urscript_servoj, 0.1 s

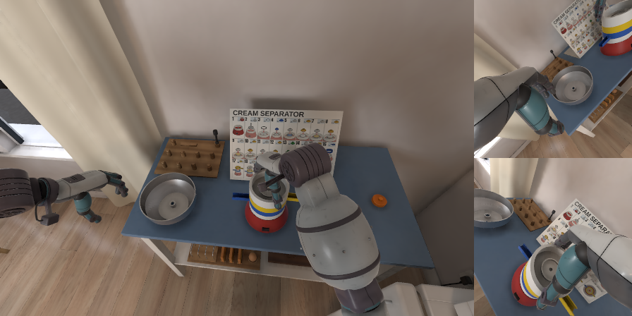R joints 15 33 5 126 39 -87 4, 548 -318 192, -2 3 -100, 97 25 -1, 119, tips 21 -20 149, 30 130 153, 6 128 155. L joints 81 67 -88 134 44 -55 48, 520 170 220, 0 0 -100, -87 50 0, 76, tips 21 -9 153, 34 -106 154, 9 -106 154. Torso joints 539. Base. Camera 147 -222 810, 65 -1 -76, -8 -99 -6
servoj([0.2634, 0.5703, 0.0828, 2.2027, 0.6832, -1.5256, 0.0779]) # right
rq_move(0) # right
set_thumb([0.021, -0.020, 0.149]) # right
set_index([0.030, 0.130, 0.153]) # right
set_middle([0.006, 0.128, 0.155]) # right
servoj([1.4183, 1.1647, -1.5358, 2.3319, 0.7645, -0.9656, 0.8417]) # left
rq_move(92) # left
set_thumb([0.021, -0.009, 0.153]) # left
set_index([0.034, -0.106, 0.154]) # left
set_middle([0.009, -0.106, 0.154]) # left
set_torso([0.539])
set_base([0.000, 0.000, 0.0000])

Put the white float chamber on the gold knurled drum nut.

servoj([0.2649, 0.5716, 0.0804, 2.2003, 0.6832, -1.5307, 0.0785]) # right
set_thumb([0.021, -0.025, 0.145]) # right
set_index([0.029, 0.133, 0.149]) # right
set_middle([0.006, 0.137, 0.151]) # right
servoj([1.4191, 1.1641, -1.5353, 2.3323, 0.7647, -0.9670, 0.8419]) # left
rq_move(90) # left
set_base([0.000, 0.000, 0.0001])
